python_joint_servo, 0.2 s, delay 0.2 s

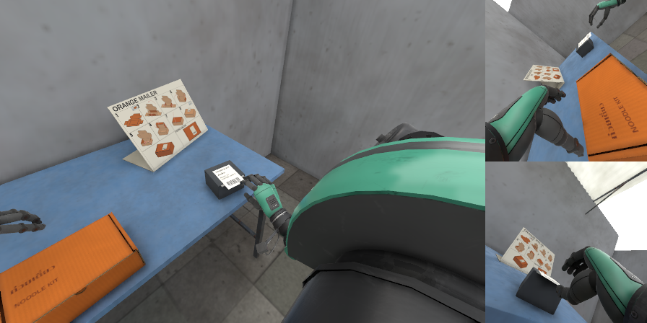R joints 37 80 -104 102 -75 -88 155, 390 -435 98, 90 -17 -41, 40 -8 91, 31, tips 15 24 124, 21 70 125, 4 70 125, -12 71 122, -27 73 109. L joints 59 34 -56 69 100 -55 -69, 603 103 154, 25 -20 -95, -17 95 -25, 96, tips 15 12 123, 21 -106 124, 4 -106 125, -13 -107 121, -28 -105 102. Torso joints 328. Base. Head -47 36. Camera 81 -64 597, 52 -59 -62, -73 -68 4
right.servo_j([0.649, 1.390, -1.814, 1.782, -1.305, -1.536, 2.702])
right.gripper.move(0.031)
right.move_thumb(0.015, 0.024, 0.124)
right.move_index(0.021, 0.070, 0.125)
right.move_middle(0.004, 0.070, 0.125)
right.move_ring(-0.012, 0.071, 0.122)
right.move_little(-0.027, 0.073, 0.109)
left.servo_j([1.025, 0.599, -0.970, 1.206, 1.745, -0.963, -1.211])
left.gripper.move(0.096)
left.move_thumb(0.015, 0.012, 0.123)
left.move_index(0.021, -0.106, 0.124)
left.move_middle(0.004, -0.106, 0.125)
left.move_ring(-0.013, -0.107, 0.121)
left.move_little(-0.028, -0.105, 0.102)
torso.move(0.328)
base.move(0.000, 0.000, 0.000)
head.move(-0.819, 0.633)

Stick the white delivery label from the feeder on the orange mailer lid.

right.servo_j([0.665, 1.295, -1.781, 1.642, -1.276, -1.480, 2.735])
right.gripper.move(0.027)
right.move_thumb(0.015, 0.026, 0.124)
right.move_index(0.021, 0.069, 0.125)
right.move_middle(0.004, 0.068, 0.125)
right.move_ring(-0.012, 0.069, 0.122)
right.move_little(-0.027, 0.071, 0.109)
left.servo_j([1.025, 0.600, -0.970, 1.208, 1.745, -0.962, -1.210])
